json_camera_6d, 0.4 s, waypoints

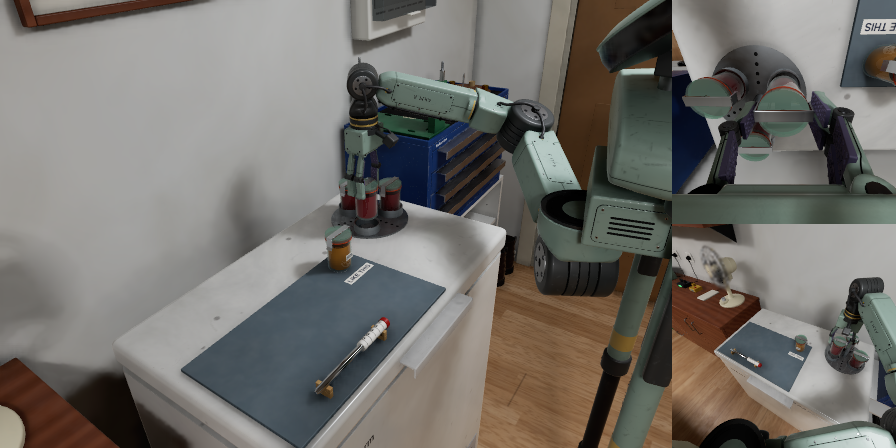R 71 -93 1225, 6 87 50, -62 42 -66, 63. Base. Camera 659, -6 -87 -50
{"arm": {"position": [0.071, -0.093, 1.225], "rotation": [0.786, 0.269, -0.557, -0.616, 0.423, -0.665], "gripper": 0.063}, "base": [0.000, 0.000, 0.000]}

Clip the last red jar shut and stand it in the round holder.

{"arm": {"position": [0.073, -0.071, 1.237], "rotation": [0.785, 0.269, -0.557, -0.616, 0.423, -0.664], "gripper": 0.053}, "base": [0.000, 0.000, 0.000]}
